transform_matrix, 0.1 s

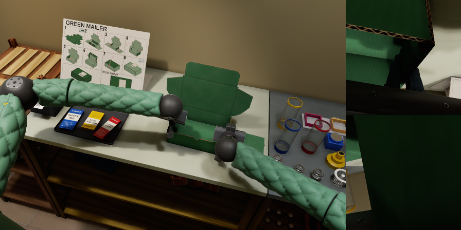R 861 -268 62, 91 3 -41, -3 100 1, 2. L 835 -38 48, 52 7 -85, -2 100 7, 9. Base. Camera 44 -240 896, 68 18 -71, 29 -96 4
right matrix: -0.415 -0.032 0.909 0.861 -0.006 0.999 0.033 -0.268 -0.910 0.008 -0.415 0.062; gripper: 0.002
left matrix: -0.853 -0.020 0.521 0.835 0.019 0.998 0.068 -0.038 -0.521 0.068 -0.851 0.048; gripper: 0.009
base: 0.000 0.000 0.000

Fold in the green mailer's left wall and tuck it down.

right matrix: -0.422 -0.038 0.906 0.861 -0.015 0.999 0.035 -0.267 -0.907 0.001 -0.422 0.053; gripper: 0.000
left matrix: -0.859 -0.037 0.510 0.837 0.031 0.992 0.124 -0.038 -0.511 0.122 -0.851 0.043; gripper: 0.000
